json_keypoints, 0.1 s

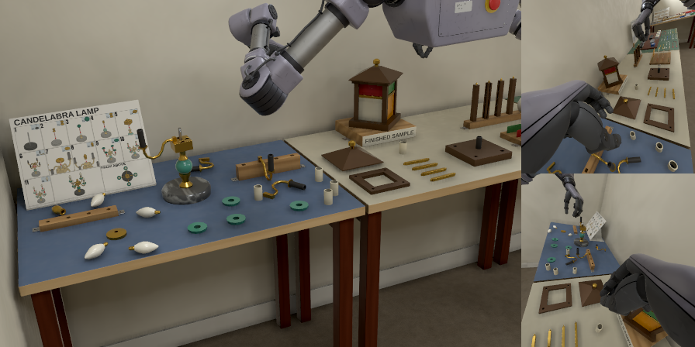R 394 -257 376, -21 25 -94, 66 75 5, 0, tips 15 41 124, 21 52 125, 5 49 125, -12 41 60, -27 39 55. L 394 255 375, -21 -25 -95, -66 75 -5, 39, tips 15 -20 125, 23 -74 125, 5 -74 126, -11 -40 66, -27 -37 59. Base. Camera -1182 1047 831, 84 -37 -40, -42 -91 -5
{"right": {"points": [420.0, -287.7, 489.5, 387.9, -264.9, 375.7, 401.1, -249.9, 376.8], "thumb": [14.9, 41.1, 123.7], "index": [20.8, 51.6, 125.1], "middle": [5.0, 48.9, 124.7], "ring": [-11.6, 41.4, 60.2], "little": [-27.3, 38.6, 55.0]}, "left": {"points": [420.1, 284.7, 488.4, 375.0, 277.3, 373.6, 414.0, 232.8, 376.4], "thumb": [15.2, -19.6, 124.7], "index": [22.9, -74.0, 125.5], "middle": [5.0, -73.5, 125.7], "ring": [-11.3, -40.2, 66.0], "little": [-27.0, -37.4, 59.4]}, "base": [0.0, 0.0, 0.000]}

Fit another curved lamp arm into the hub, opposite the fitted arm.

{"right": {"points": [420.4, -286.0, 489.2, 388.1, -263.3, 375.4, 401.3, -248.3, 376.4], "thumb": [14.9, 44.6, 122.5], "index": [20.8, 49.3, 124.5], "middle": [5.0, 48.7, 123.9], "ring": [-11.5, 41.4, 60.3], "little": [-27.3, 38.6, 55.1]}, "left": {"points": [420.4, 286.5, 489.1, 375.6, 278.9, 374.2, 414.5, 234.6, 377.1], "thumb": [15.3, -19.6, 124.7], "index": [22.9, -73.9, 124.7], "ring": [-11.4, -40.2, 66.1], "little": [-27.4, -37.4, 58.8]}, "base": [-13.5, -16.0, -0.044]}
